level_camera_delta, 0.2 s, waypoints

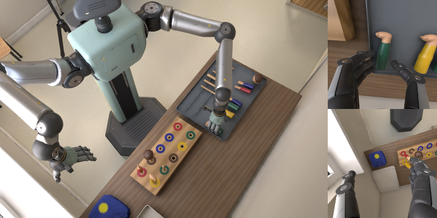R -404 991 250, 0 100 0, 77 0 64, 126, tips 0 -75 145, 23 74 147, 0 74 147, -23 74 147. L 206 1398 569, 4 99 -10, 63 5 77, 40, tips 0 30 145, 23 -28 146, 0 -28 146, -23 -28 146. Base. Camera 1454, -6 90 44, 100 6 0

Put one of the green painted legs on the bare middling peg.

R500501500i500500500m500500500r500500500 L502510495499506500501t500500500i500501500m500500500r500500500 B500500500
